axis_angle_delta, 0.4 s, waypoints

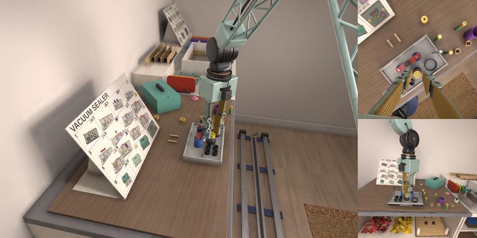R 419 -598 92, 0 0 -100, -69 -72 0, 37. Base. Camera 387 226 674, 17 -82 -55, -97 -22 2

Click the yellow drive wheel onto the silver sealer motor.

position: 0.0 0.0 1.3; rotation: 0.05 0.22 -0.97 0.4
base: 0.0 0.0 0.0
